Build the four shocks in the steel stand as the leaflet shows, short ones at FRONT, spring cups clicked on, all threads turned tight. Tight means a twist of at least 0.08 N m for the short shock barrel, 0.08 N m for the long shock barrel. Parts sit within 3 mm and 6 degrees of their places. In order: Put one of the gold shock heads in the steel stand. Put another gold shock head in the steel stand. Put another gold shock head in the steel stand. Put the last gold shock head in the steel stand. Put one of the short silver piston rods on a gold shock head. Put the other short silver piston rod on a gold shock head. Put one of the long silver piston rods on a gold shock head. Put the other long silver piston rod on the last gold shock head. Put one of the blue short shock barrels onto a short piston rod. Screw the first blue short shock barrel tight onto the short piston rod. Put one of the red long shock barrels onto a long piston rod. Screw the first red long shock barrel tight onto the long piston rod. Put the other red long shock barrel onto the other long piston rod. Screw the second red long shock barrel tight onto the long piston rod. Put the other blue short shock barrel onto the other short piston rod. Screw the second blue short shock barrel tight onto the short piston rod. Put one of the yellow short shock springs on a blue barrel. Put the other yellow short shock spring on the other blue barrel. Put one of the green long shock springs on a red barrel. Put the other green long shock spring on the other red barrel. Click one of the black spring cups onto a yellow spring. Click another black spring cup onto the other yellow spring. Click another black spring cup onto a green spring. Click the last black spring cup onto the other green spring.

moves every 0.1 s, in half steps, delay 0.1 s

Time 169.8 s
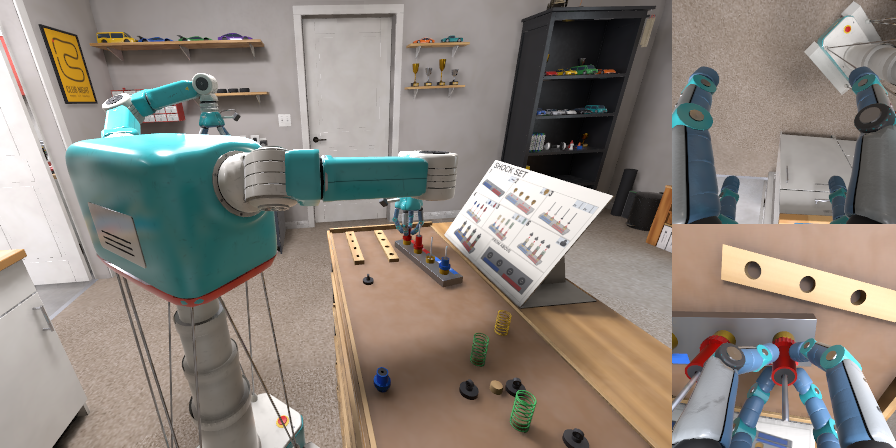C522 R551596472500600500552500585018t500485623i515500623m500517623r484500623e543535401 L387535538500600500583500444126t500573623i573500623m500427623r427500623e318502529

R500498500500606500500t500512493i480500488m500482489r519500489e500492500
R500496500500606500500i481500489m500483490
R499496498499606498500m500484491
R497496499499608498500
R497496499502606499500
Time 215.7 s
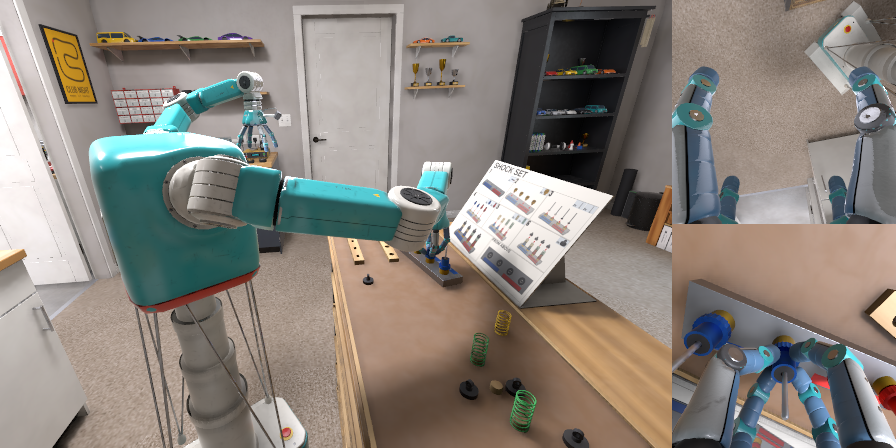C522 R560599442500600500507500600016t500486623i516500623m500516623r484500623e527549378 L425535538500600500560500420126t500573623i573500623m500427623r427500623e357502552

R497500499501494502500t500512493i483500490r518500490
R497500499501490502500t500508495i488500493m500488493r513500493
R497500499500484500500t500499499i498500498m500498498r503500498
R497500499500472500500t500493500i505500500m500505500r495500500
R497500499500442500500t500493501i506500501m500506501r494500501
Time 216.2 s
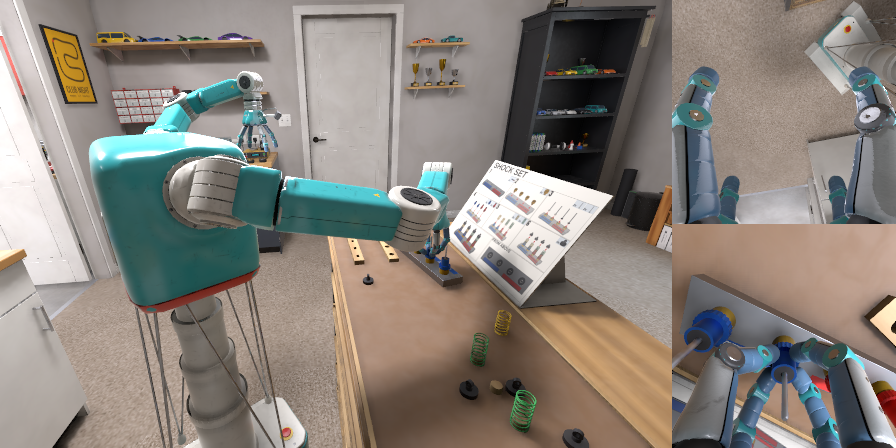C522 R560599442500600500499500600018t500485622i516500622m500516622r484500623e527549378 L425535538500600500560500420126t500573623i573500623m500427623r427500623e357502552

R500498500500412500500t500494501m500507501r493500501
R500498500500398500500m500503501
R499498498498398501500t500499500i501500500m500501500r498500500
R499496498500398500500r501500500
R500496500500398500500t500501500r501500500
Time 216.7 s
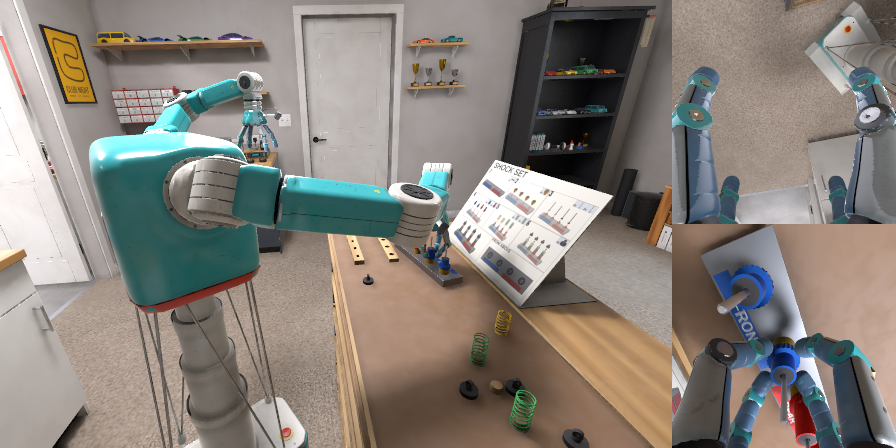C522 R560599442500600500425500567030t500478623i521500623m500522623r478500623e527547378 L425535538500600500560500420126t500573623i573500623m500427623r427500623e357502552

R498496501500396500500
R497496499500396500500
R499496498500396500500
R499496498500396500500
R499496498500396500500
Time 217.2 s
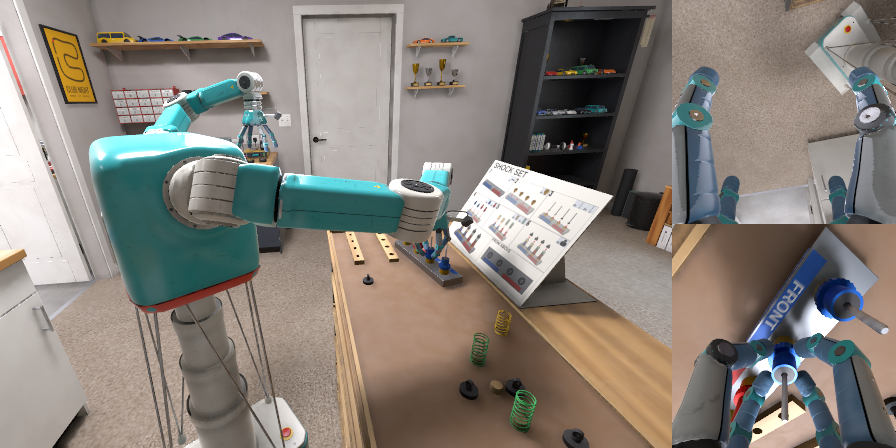C522 R560599442500600500403500476029t500479623i521500623m500522623r478500623e528545378 L425535538500600500560500420126t500573623i573500623m500427623r427500623e357502552

R499496498500396500500
R497498499498396501500
R498498501500396500500
R498498501500396500500
R499496498500396500500
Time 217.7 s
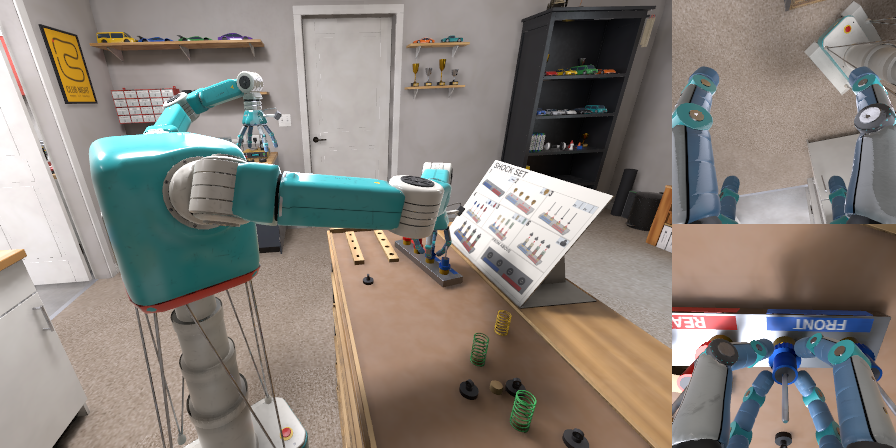C522 R560599442500600500464500407029t500479623i521500623m500522623r478500623e528543378 L425535538500600500560500420126t500573623i573500623m500427623r427500623e357502552

R499496498501396502500
R499496498501396502500
R499498498500396500500
R499498498500396500500
R497496499500398500500
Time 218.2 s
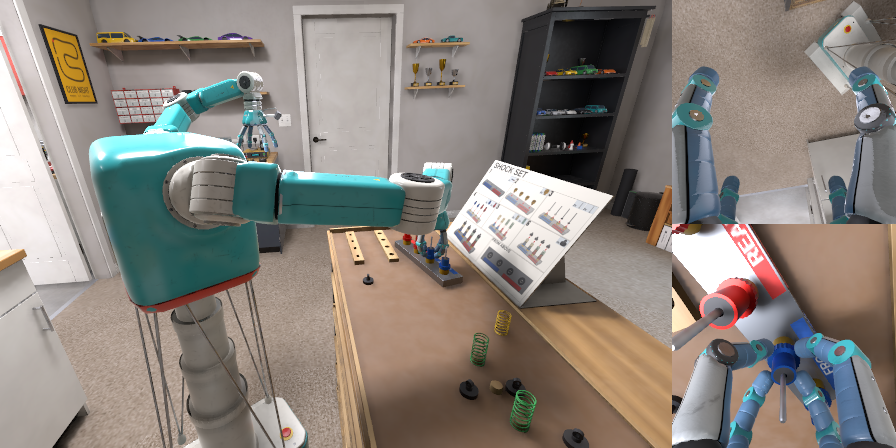C522 R560599442500600500557500418029t500479623i521500623m500522623r478500623e528542377 L425535538500600500560500420126t500573623i573500623m500427623r427500623e357502552

R498496501500396500500
R498498501500396500500e499506503
R500498500500404500500
R499498498500440500500
R499496498500478500500
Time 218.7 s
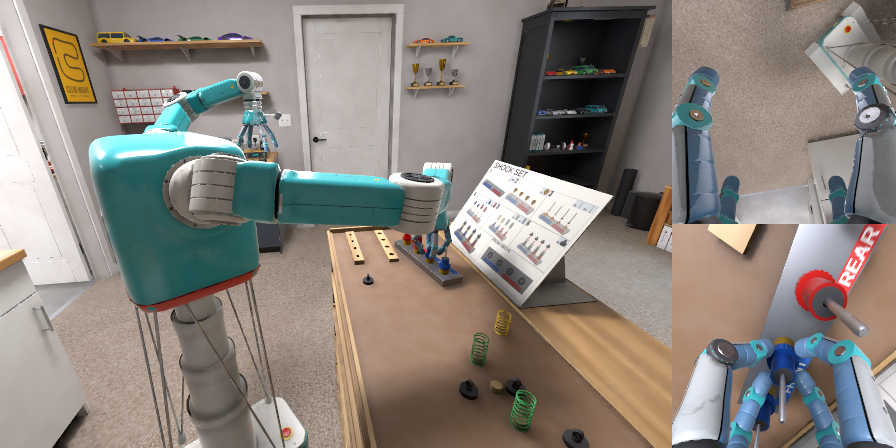C522 R560599442500600500600500494029t500479623i521500623m500522623r478500623e528542378 L425535538500600500560500420126t500573623i573500623m500427623r427500623e357501552

hold
hold
R497498499500504500500t500504500i496500500m500496500r505500500
R497498499500508500500t500505500i495500500m500495500
R499498498500514500500t500505500i495500500m500495500r506500500
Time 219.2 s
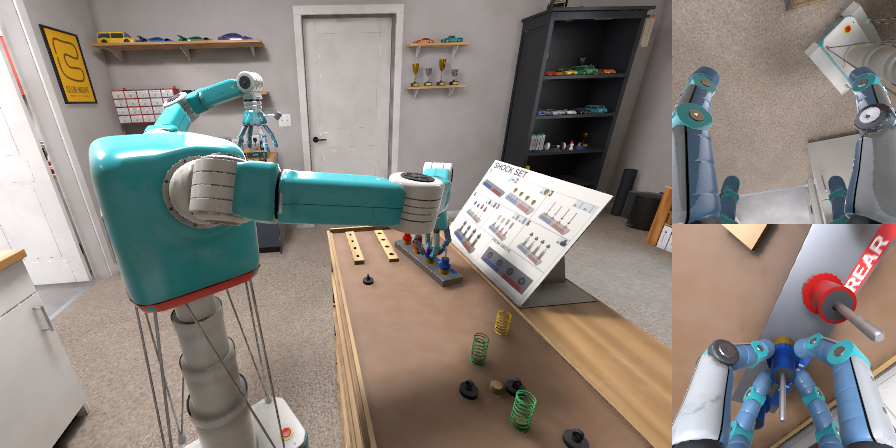C522 R560599442500600500600500495024t500482623i519500623m500519623r481500624e528541377 L425535538500600500560500420126t500573623i573500623m500427623r427500623e357501552

R499496498500526500500t500501500r502500500
R497498499500558500500t500505497i493500496m500492496r509500495
R498500501499588498500t500505497i492500496m500492496r509500495
R498500501499602498500t500507497i491500496m500491496r510500496
R497498499500604500500i490500496m500490496r511500496
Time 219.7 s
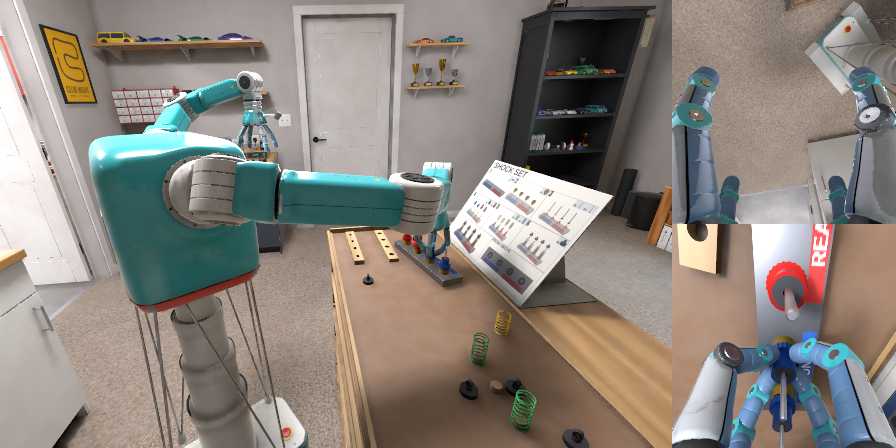C522 R560599442500600500585500448017t500485622i515500622m500515622r484500622e528542378 L425535538500600500560500420126t500573623i573500623m500427623r427500623e357501552

R497498499502604499500t500507497i489500495m500489495r512500495
R498500501502604499500t500508497i488500494m500488494r513500494
R500500500502606499500t500508496i487500493m500486493r514500493
R500500500500606500500t500509495i485500492m500485492r516500492
R498500501500604500500t500510495i484500492m500484491r517500491
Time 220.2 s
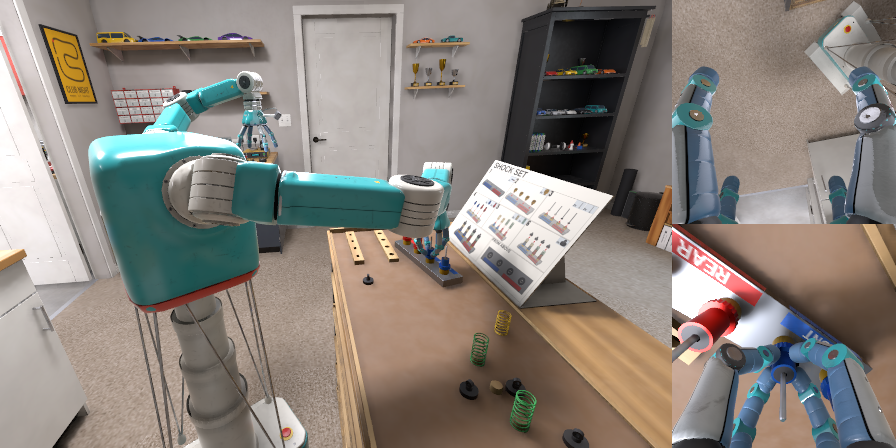C522 R560599442500600500504500400016t500486622i515500622m500515623r485500623e528543377 L425535538500600500560500420126t500573623i573500623m500427623r427500623e357501552

R498500501500606500500t500511494i483500491m500483490r518500490
R498500501501604497500i482500490m500481490r519500489
R498500501499604498500
R498500501500604500500
R500500500502602499500
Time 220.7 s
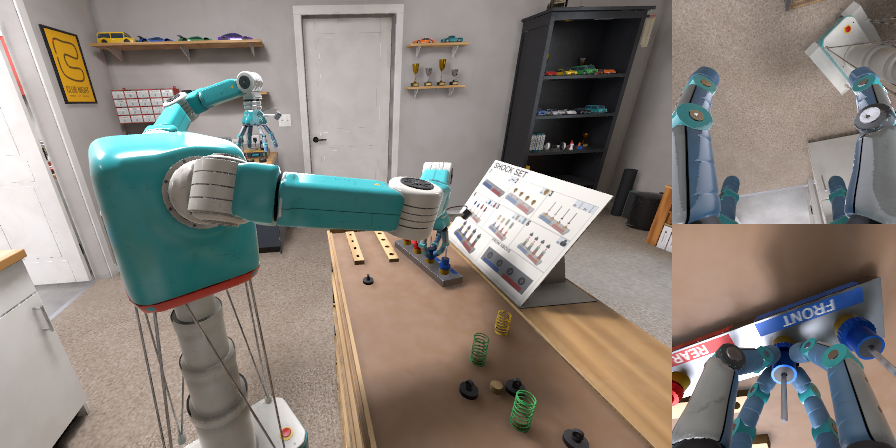C522 R560599442500600500420500440015t500487622i515500622m500515623r485500623e528544378 L425535538500600500560500420126t500573623i573500623m500427623r427500623e357501552

R500500500501580497500
R500500500500558500500
R500500500500548500500
R500500500499542498500
R498500501499532498500
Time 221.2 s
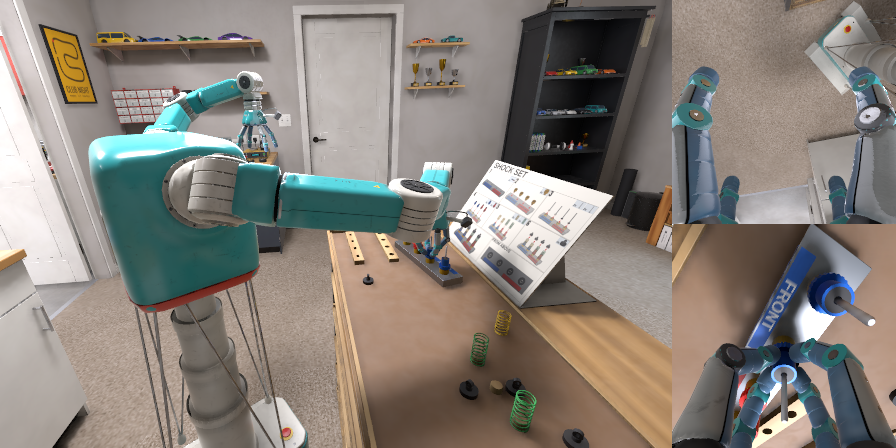C522 R560599442500600500400500500015t500486622i515500622m500515623r485500623e527545378 L425535538500600500560500420126t500573623i573500623m500427623r427500623e357501552

R500500500500522500500
R500498500500498500500
hold
hold
hold
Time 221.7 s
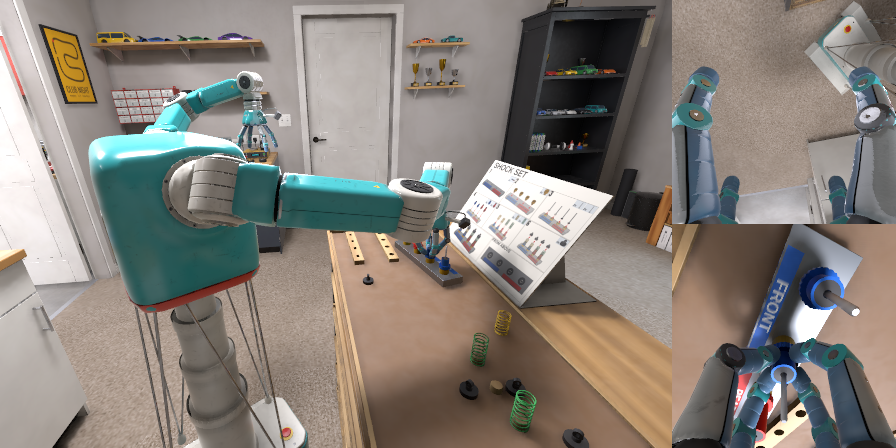C522 R560599442500600500400500507015t500486622i515500622m500515623r485500623e527545378 L425535538500600500560500420126t500573623i573500623m500427623r427500623e357501552

hold
R499496498m500482489
Rt500507496i487500493m500487492r514500492
R500492500t500497499i499500498m500499497r501500497
R500488500t500488501i510500500m500510500r490500500
R498478501t500486501i513500501m500513501r488500501
R497468499m500513502r488500502
R499452498m500507501r494500501
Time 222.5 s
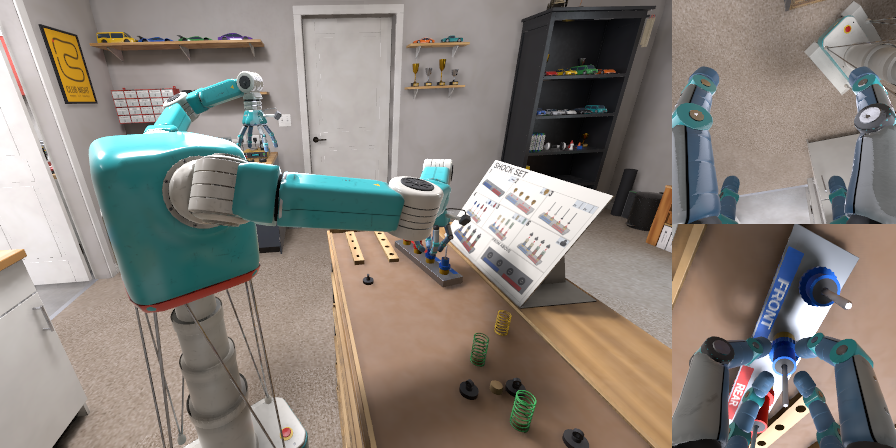C522 R560596442500600500400500507036t500474623i524500623m500524623r476500623e528544378 L425535538500600500560500420126t500573623i573500623m500427623r427500623e357501552

R499438498t500499500m500502500
R498426501i501500500
R496422493500498500500
R491442459500490500500
R480474422500482500500
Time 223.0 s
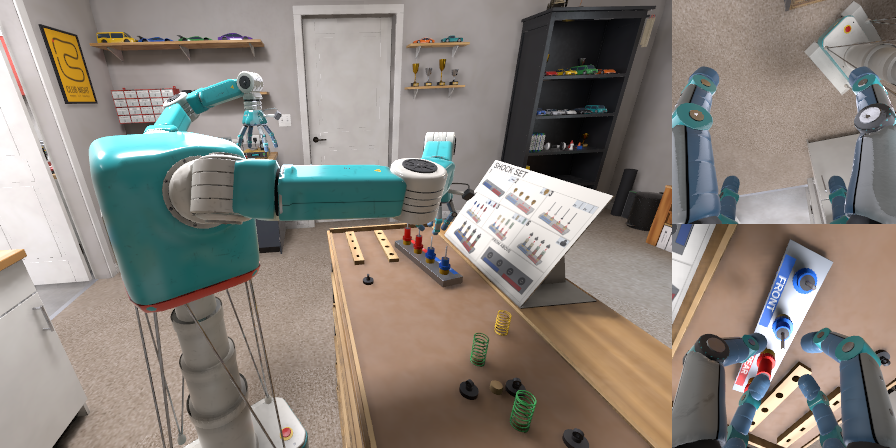C522 R560579441500600500400500506042t500472623i528500623m500528623r473500623e529536377 L425535538500600500560500420126t500573623i573500623m500427623r427500623e357501552

R478496402500478500500
R475504399501476502500
R475508399501476502500
R474510397499476503500
R476508396501476502500
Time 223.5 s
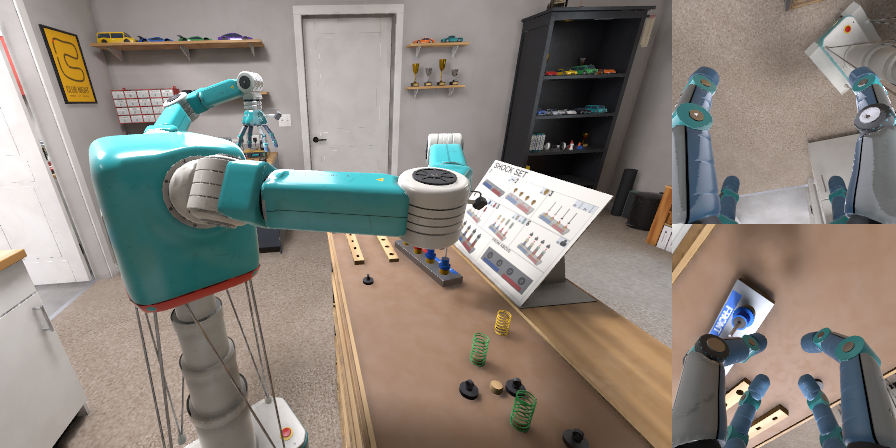C522 R554579415500600500401500484042t500472623i528500623m500527623r473500623e527534351 L425535538500600500560500420126t500573623i573500623m500427623r427500623e357501552

R476508396500478500500
R474508397500476500500
R475508399501476502500
R476508396500476500500
R477508398500478500500
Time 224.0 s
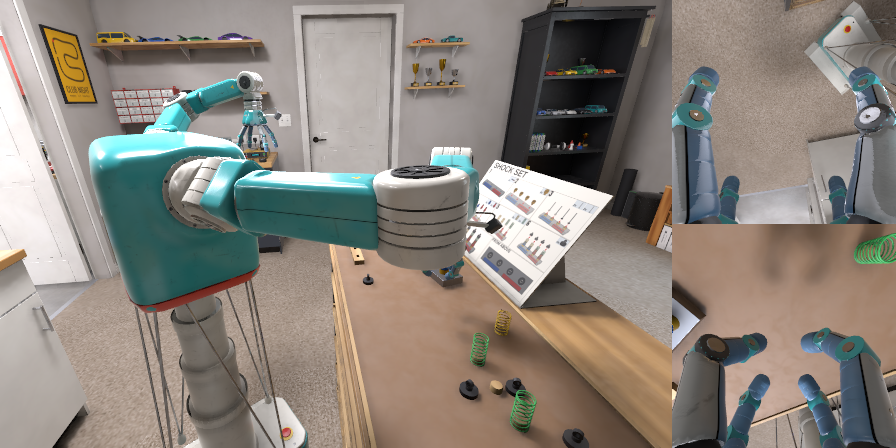C522 R547582387500600500407500463042t500472623i528500623m500527623r473500623e516527325 L425535538500600500560500420126t500573623i573500623m500427623r427500623e357501552

R474508397498478501500
R474508397498476501500
R475508399501476502500
R476510396501476502500
R476508396500476500500
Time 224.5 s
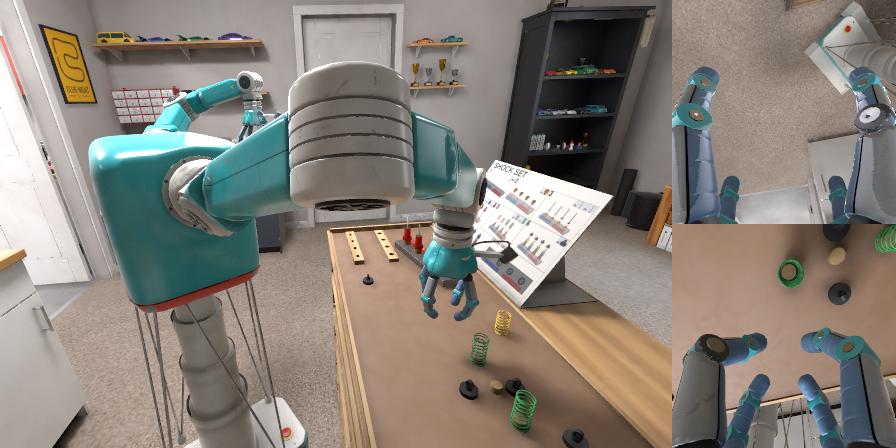C522 R540585359500600500417500444042t500472623i528500623m500527623r473500623e498507310 L425535538500600500560500420126t500573623i573500623m500427623r427500623e357501552

R474508397500476500500
R475508399500476500500
R475508399500476500500e457466497
R474510397500476500500
R474510397500476500500
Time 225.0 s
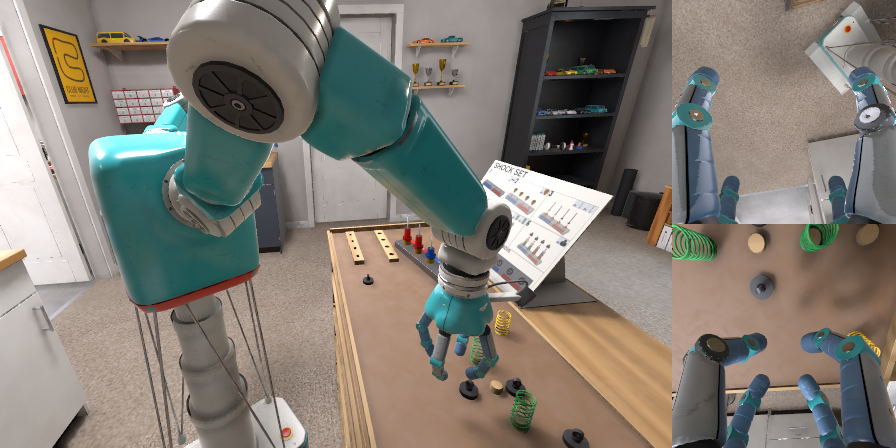C522 R534588332500600500432500427042t500472623i528500623m500527623r473500623e483491309 L425535538500600500560500420126t500573623i573500623m500427623r427500623e357501552

R476508403498476501500
R479510412498476501500
R485514435500476500500
R489518460500476500500
R494512483
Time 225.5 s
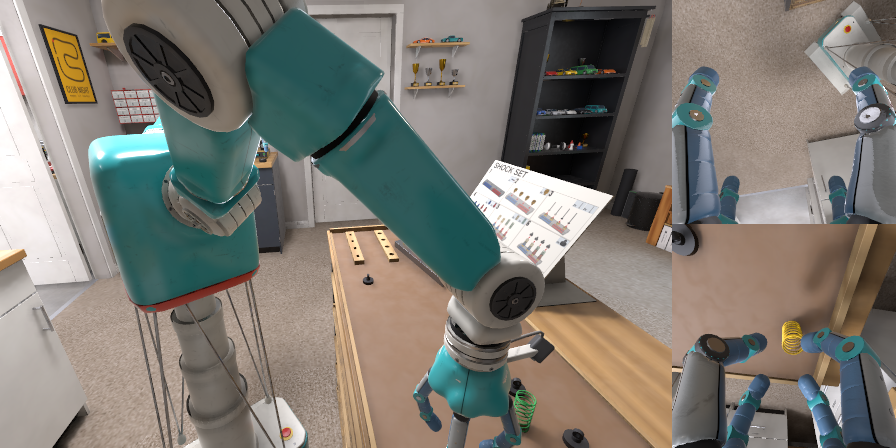C522 R529592310500600500449500414042t500472623i528500623m500528623r473500623e477488307 L425535538500600500560500420126t500573623i573500623m500427623r427500623e357501552

R499504496500494500500
R500498500500498500500
hold
R499502498
R501520497
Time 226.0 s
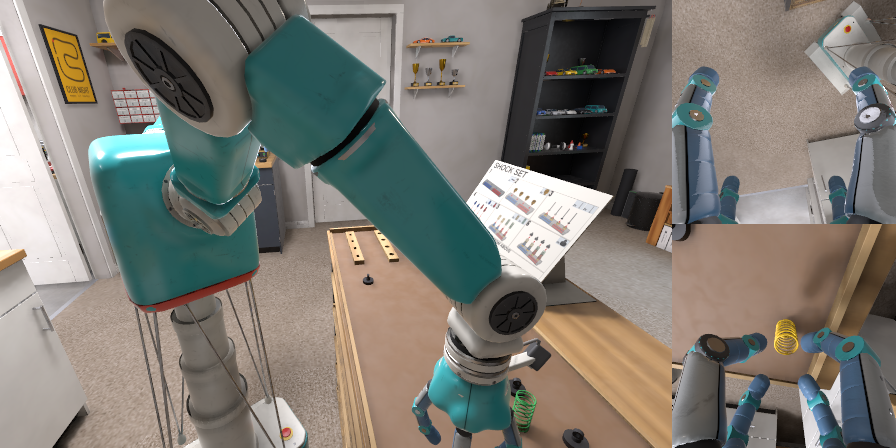C522 R528593308500600500453500412042t500472623i528500623m500527623r473500623e477489307 L425535538500600500560500420126t500573623i573500623m500427623r427500623e357501552

R501538497
R502542499
R500536500
R500520500
R499506498
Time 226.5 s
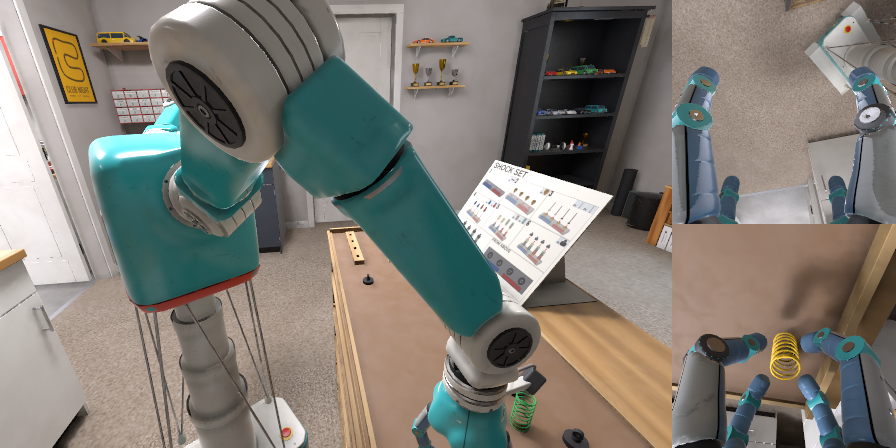C522 R529603308500600500453500412042t500472623i528500623m500527623r473500623e482494306 L425535538500600500560500420126t500573623i573500623m500427623r427500623e357501552

hold
hold
Rt500504500i496500500m500496500r505500500
Rt500511500i490500500m500490500
Ri493500500m500495500r506500500
Rt500505500i495500500m500495500r506500500
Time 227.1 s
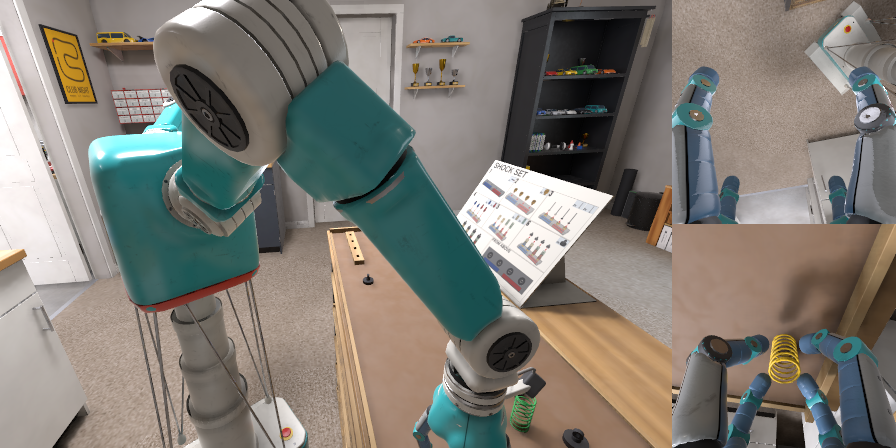C522 R529603308500600500453500412035t500476623i525500623m500524623r476500623e483494306 L425535538500600500560500420126t500573623i573500623m500427623r427500623e357501552

Rt500502500i496500500m500496500r506500500
Rt500503499i494500498m500493498r506500498
R498492501t500501500i498500500m500498500r502500500
R500466500t500504498i494500497m500494497r506500497
R502440506t500508496i489500495m500489495r511500495
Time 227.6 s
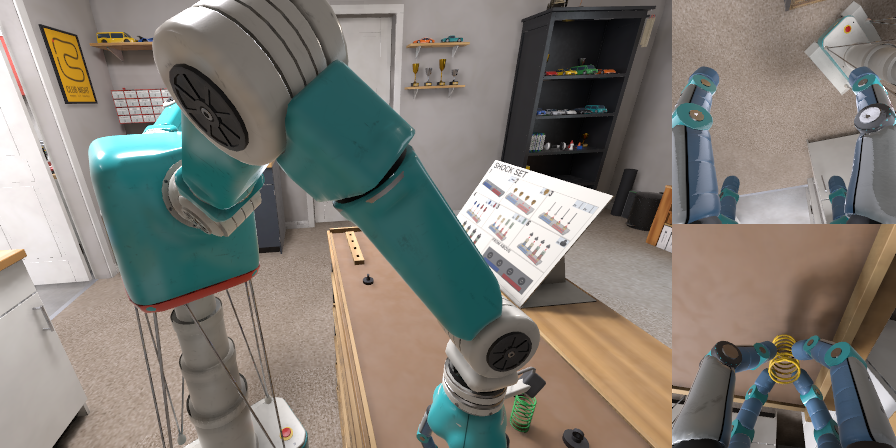C522 R529603308500600500453500412023t500482623i518500623m500518623r482500623e482494306 L425535538500600500560500420126t500573623i573500623m500427623r427500623e357501552

R510438537t500509496i487500494m500487494r513500494
R520450571
R528462590t500509496i486500494m500486494r513500494e509504501
R530470597i487500494m500487494
R531474599t500508496i488500494r512500494
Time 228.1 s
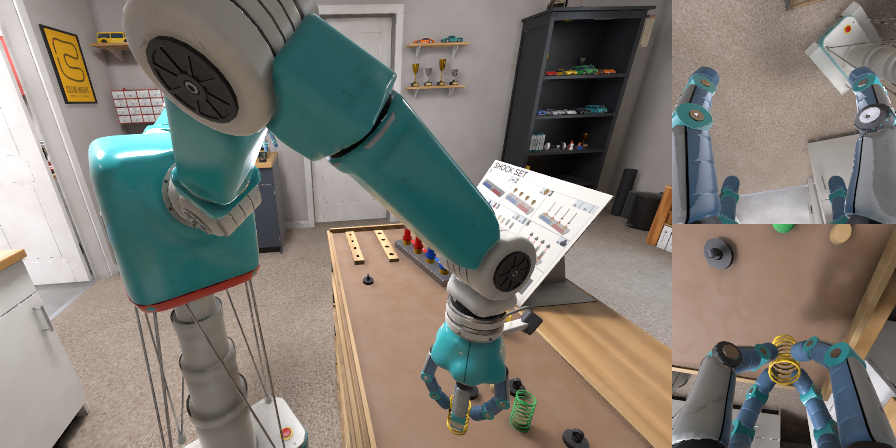C522 R533589321500600499453500412020t500484622i517500622m500517622r483500622e479489308 L425535538500600500560500420126t500573623i573500623m500427623r427500623e357501552

R531474599m500489495r511500495
R530474602t500507497i489500495
R530472604i490500495r510500495
R530472602
R531474599m500490496r510500496
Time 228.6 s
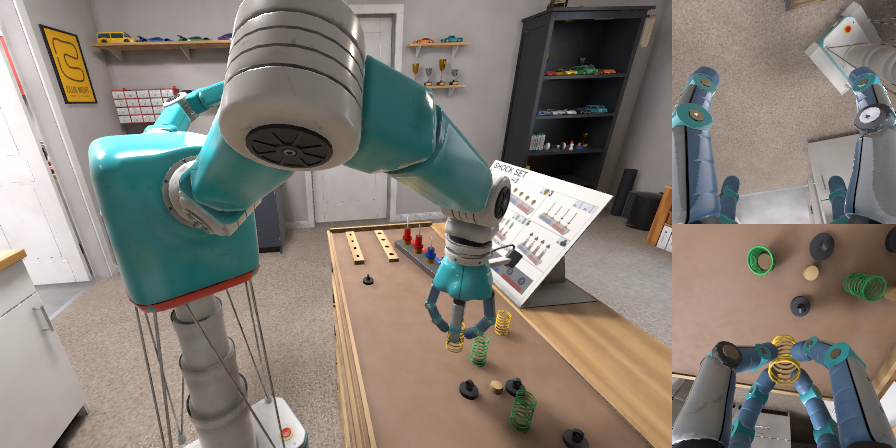C522 R541582349500600499454499411021t500483623i517500622m500517623r483500622e490498308 L425535538500600500560500420126t500573623i573500623m500427623r427500623e357501552

R531474599
R529474600i490500496
R530472602t500506497i491500496m500490495
R530472602
R527474601m500491496r508500496
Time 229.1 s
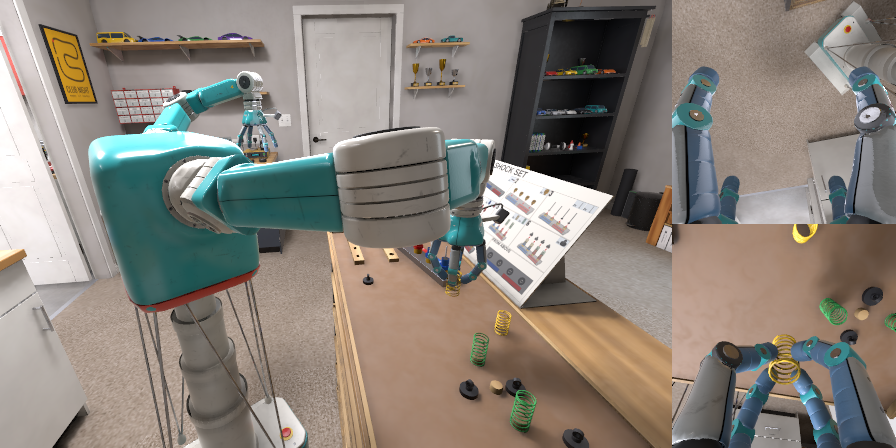C522 R549576376500600500453499411021t500483623i517500622m500517623r483500623e509519316 L425535538500600500560500420126t500573623i573500623m500427623r427500623e357501552

R527474601
R529474600m500490496r509500496
R529472600t500507496i490500495m500490495r510500495
R527472601i489500495m500489495r511500495
R527474601t500508497
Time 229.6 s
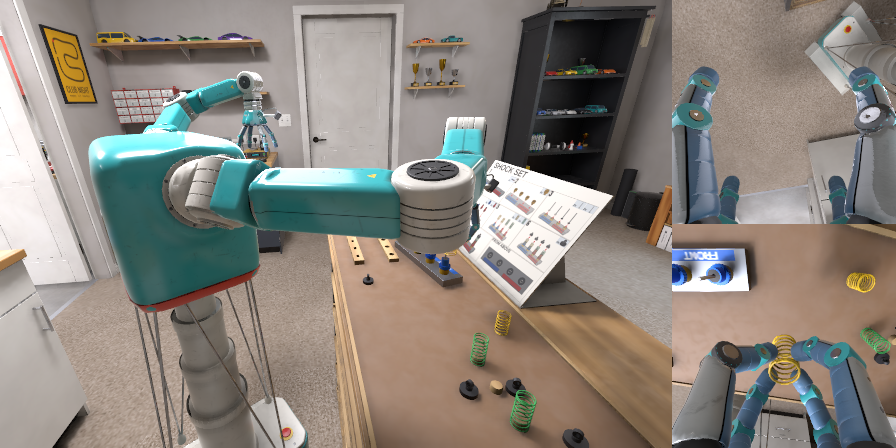C522 R558569403499600500453499412021t500483622i517500622m500517623r483500623e525530341 L425535538500600500560500420126t500573623i573500623m500427623r427500623e357501552

R528484596t500510496i486500493m500486493r514500493
R525500589t500511495i484500492m500484492r516500492
R514542554t500510495i485500493m500485492r515500493
R504580518t500509496i487500494m500487494r513500494
R499580496t500508496i489500495m500488494r511500495
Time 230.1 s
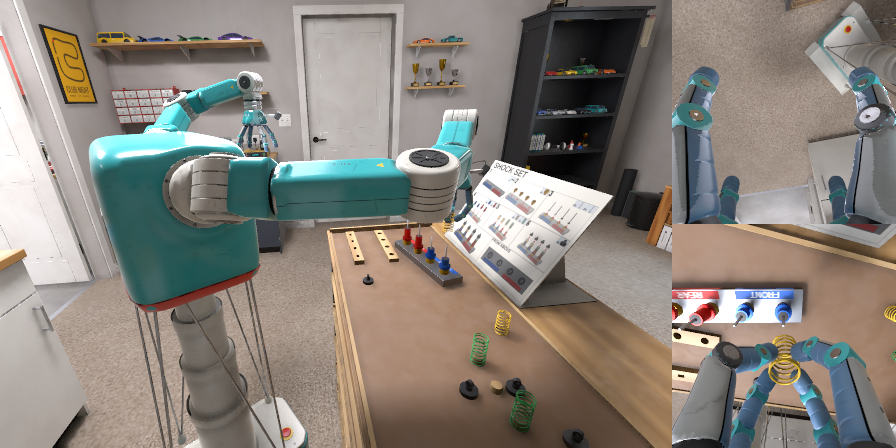C522 R565570427499600500454499411020t500484622i517500622m500517622r484500622e529532366 L425535538500600500560500420126t500573623i573500623m500427623r427500623e357501552

R499556496t500507496m500489495r510500495
R497528499t500507497i490500496m500490496r510500496
Ri491500496r509500496
Ri489500495m500489495r511500495
R499496498
